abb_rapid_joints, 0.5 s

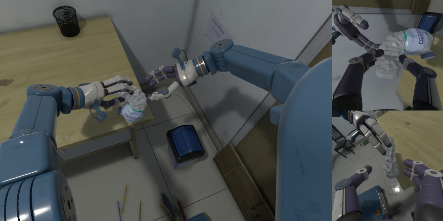R joints 141 6 81 63 -68 -4, 642 -65 944, 16 86 -49, 89 -33 -30, 71, tips 0 -44 146, 12 43 146, -12 43 146. L joints 137 -1 78 72 -66 -123, 663 15 930, 18 -87 -47, 4 48 -88, 41, tips 0 34 145, 12 -16 147, -12 -32 146. Torso joints 509. Camera 249 102 1500, 46 -27 -85, -38 -92 9
T_ROB_R: MoveAbsJ [141.1,5.9,81.0,63.0,-68.1,-4.2], vmax, fine, tool0;
T_ROB_R: g_MoveTo 70.7;
T_ROB_R: Set_thumb [0.0,-44.3,145.6];
T_ROB_R: Set_index [11.5,43.5,146.2];
T_ROB_R: Set_middle [-11.5,43.5,146.2];
T_ROB_L: MoveAbsJ [137.2,-1.0,77.9,72.0,-66.1,-122.6], vmax, fine, tool0;
T_ROB_L: g_MoveTo 40.6;
T_ROB_L: Set_thumb [0.0,33.8,145.2];
T_ROB_L: Set_index [11.5,-15.8,146.9];
T_ROB_L: Set_middle [-11.5,-31.9,146.3];
Set_torso [509.0];

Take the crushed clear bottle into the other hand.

T_ROB_R: MoveAbsJ [142.6,3.8,88.4,73.2,-61.6,-18.2], vmax, fine, tool0;
T_ROB_R: g_MoveTo 45.4;
T_ROB_R: Set_thumb [0.0,-25.4,142.8];
T_ROB_R: Set_index [11.5,27.8,145.3];
T_ROB_R: Set_middle [-11.5,27.8,145.3];
T_ROB_L: MoveAbsJ [137.1,-1.0,77.8,72.0,-66.1,-122.6], vmax, fine, tool0;
T_ROB_L: g_MoveTo 25.9;
T_ROB_L: Set_thumb [0.0,22.8,143.1];
T_ROB_L: Set_index [11.5,-10.6,145.5];
T_ROB_L: Set_middle [-11.5,-21.2,144.2];
